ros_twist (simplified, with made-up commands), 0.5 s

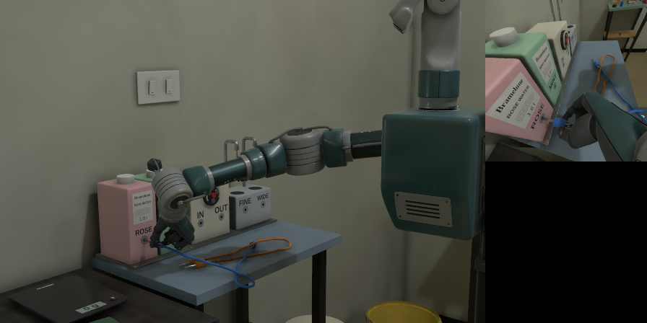R 658 148 64, 65 12 -75, -11 -96 -25, 4, tips 15 34 124, 15 61 125, 7 45 63, -10 43 56, -22 42 51. Base. Camera -348 1140 511, 59 -78 -18, -80 -60 -1

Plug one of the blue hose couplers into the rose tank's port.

twist: {linear: {x: 0.027, y: -0.001, z: 0.003}, angular: {x: 0.00, y: -0.10, z: -0.03}}
gripper: {position: 0.000}
thumb: {thumb_x: 0.000, thumb_y: 0.000, thumb_z: 0.000}
index: {index_x: 0.000, index_y: 0.000, index_z: 0.000}
middle: {middle_x: 0.000, middle_y: 0.000, middle_z: 0.000}
ring: {ring_x: 0.000, ring_y: 0.000, ring_z: 0.000}
little: {little_x: 0.000, little_y: 0.000, little_z: 0.000}
cmd_vel: {linear: {x: 0.000, y: 0.000}, angular: {z: 0.000}}
